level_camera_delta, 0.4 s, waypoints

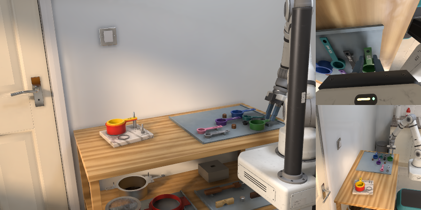R 508 522 1504, -37 92 -14, 34 0 -94, 29. Base. Camera 571, -2 27 96, 100 6 0

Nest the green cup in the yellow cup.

R500500500500500501482 B500500500
